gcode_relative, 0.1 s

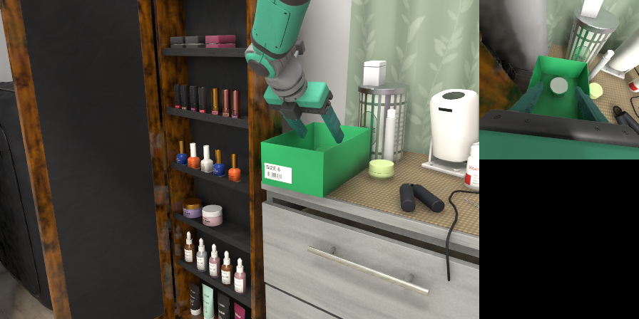R 685 -140 688, 70 4 -71, 6 -100 0, 82. Camera -110 -629 923, 70 65 -30, 67 -74 -4

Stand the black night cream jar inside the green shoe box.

G91 G1 X-10.0 Y-0.6 Z17.3
